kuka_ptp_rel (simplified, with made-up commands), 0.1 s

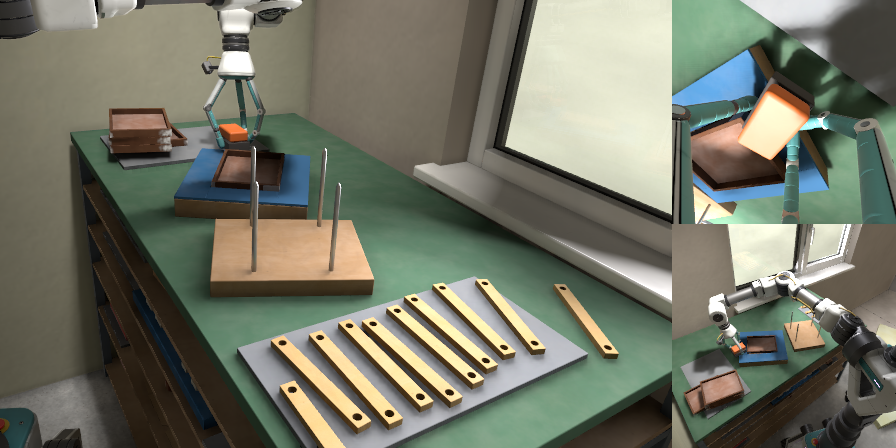R joints 109 71 -122 76 -82 89 -111, 465 -518 860, -24 -3 -97, 41 -91 -7, 37, tips 0 -40 198, 4 17 193, -5 16 193. Torso joints 320. Base. Camera -809 -496 1290, 88 -18 -44, -16 -98 8

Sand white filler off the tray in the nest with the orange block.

PTP_REL {A1 -0.50, A2 -1.62, A3 0.39, A4 -0.90, A5 0.64, A6 0.08, A7 0.59}
GRIP(21.2)
SET_index({index_x 1.7, index_y -0.9, index_z 1.3})
SET_middle({middle_x 1.4, middle_y 0.8, middle_z -0.6})
